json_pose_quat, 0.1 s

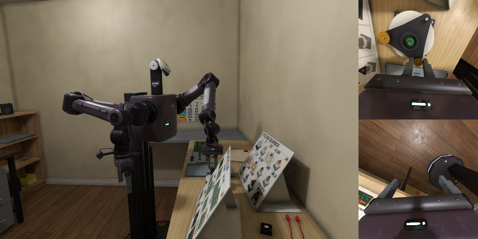R 161 -466 145, 0 0 -100, -84 55 0, 110. L 405 -25 101, 0 0 -100, -91 -42 0, 25. Base. Camera 753 -1120 545, -44 88 -15, 90 44 -3
{"right": {"position": [0.161, -0.466, 0.145], "rotation": [0.001, -0.475, 0.880, 0.001], "gripper": 0.110}, "left": {"position": [0.405, -0.025, 0.101], "rotation": [0.001, 0.842, -0.540, -0.001], "gripper": 0.025}, "base": [0.000, 0.000, 0.000]}

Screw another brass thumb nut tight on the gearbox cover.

{"right": {"position": [0.162, -0.466, 0.145]}, "left": {"position": [0.405, -0.024, 0.102], "rotation": [-0.001, 0.680, -0.733, 0.001], "gripper": 0.000}}
